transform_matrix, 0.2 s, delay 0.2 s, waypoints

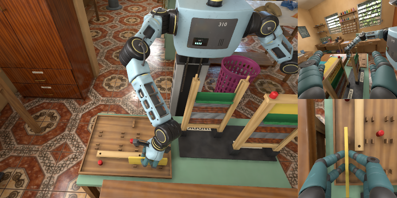R 572 -266 858, 0 -31 -95, -100 0 0, 0, tips 18 -9 128, 19 7 128, -19 8 129, -19 -9 129. L 315 323 1295, 35 -93 -7, -92 -33 -22, 112, tips 19 66 131, 19 -66 131, -19 -66 131, -19 66 131. Base. Camera 890 -250 1556, -69 -2 -73, -4 100 1
right matrix: -0.004 -1.000 0.001 0.572 -0.951 0.003 -0.309 -0.266 0.309 -0.002 -0.951 0.858; gripper: 0.000; thumb: 0.018 -0.009 0.128; index: 0.019 0.007 0.128; middle: -0.019 0.008 0.129; ring: -0.019 -0.009 0.129
left matrix: -0.182 -0.918 0.352 0.315 -0.141 -0.330 -0.933 0.323 0.973 -0.220 -0.070 1.295; gripper: 0.112; thumb: 0.019 0.066 0.131; index: 0.019 -0.066 0.131; middle: -0.019 -0.066 0.131; ring: -0.019 0.066 0.131
base: 0.000 0.000 0.000

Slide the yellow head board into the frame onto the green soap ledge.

right matrix: -0.003 -1.000 0.002 0.562 -0.951 0.002 -0.310 -0.264 0.310 -0.003 -0.951 0.960; thumb: 0.018 0.012 0.116; index: 0.019 -0.026 0.105; middle: -0.019 -0.026 0.103; ring: -0.019 0.025 0.104
left matrix: -0.183 -0.917 0.353 0.315 -0.142 -0.331 -0.933 0.323 0.973 -0.221 -0.070 1.295
